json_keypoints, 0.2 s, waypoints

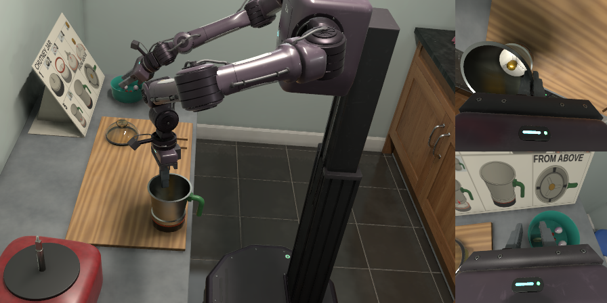R 614 -421 103, 71 -17 -69, -10 -98 14, 34. L 423 147 114, -5 12 -99, 33 -93 -13, 4. Base. Camera 364 1357 1148, -7 -80 -60, -99 1 10
{"right": {"points": [529.0, -400.1, 185.1, 616.5, -394.1, 99.0, 611.1, -447.0, 106.5]}, "left": {"points": [429.2, 132.3, 233.1, 427.4, 135.9, 112.5, 419.3, 158.6, 115.8]}, "base": [0.0, 0.0, 0.000]}

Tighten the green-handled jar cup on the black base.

{"right": {"points": [529.8, -399.6, 185.1, 617.2, -393.7, 98.8, 611.8, -446.5, 106.4]}, "left": {"points": [403.6, 130.0, 227.9, 403.0, 134.4, 107.5, 403.6, 154.2, 109.9]}}
